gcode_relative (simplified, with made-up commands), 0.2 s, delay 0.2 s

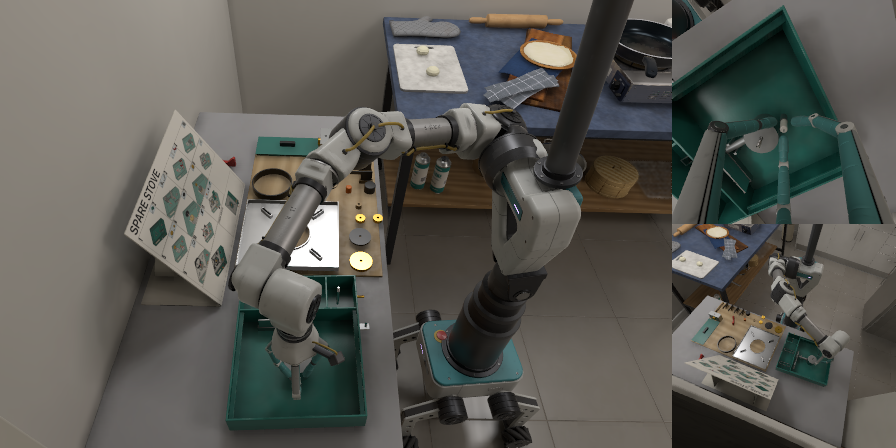R 564 255 69, 0 0 -100, 89 46 0, 26, tips 0 -19 199, 17 9 199, -17 9 200. Base. Camera 553 634 963, -9 -66 -75, -100 9 4

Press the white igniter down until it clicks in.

G91 G1 X0.0 Y0.0 Z0.0 A0.0 B0.0 C0.0 S18.1
M100 (thumb) 0.0 3.7 0.0
M100 (index) -4.1 -2.0 0.0
M100 (middle) 4.9 -2.7 0.7
